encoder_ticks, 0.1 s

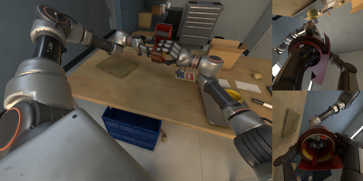R joints 71 -14 -70 37 -28 56 62, 599 306 218, -24 97 2, -42 -12 90, 97, tips 0 -57 145, 23 53 146, 0 58 147, -23 53 147. L joints -57 121 22 86 35 73 -62, 617 338 231, 20 -98 -1, 89 18 42, 16, tips 0 35 144, 23 -9 146, 0 2 144, -23 -9 147. Torso joints 663. Base. Camera 112 53 495, 53 46 -71, 65 -76 0
2852,1894,1247,2467,1728,2690,2749,97,0,-57,145,23,53,146,0,58,147,-23,53,147,1397,3423,2299,3027,2448,2873,1339,16,0,35,144,23,-9,146,0,2,144,-23,-9,147,663,0,0,2048

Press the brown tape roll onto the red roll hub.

2855,1872,1245,2445,1733,2690,2742,83,0,-12,138,23,24,144,0,33,147,-23,26,145,1396,3424,2300,3028,2448,2875,1338,1,0,-4,129,23,15,133,0,16,136,-23,19,130,663,0,0,2048
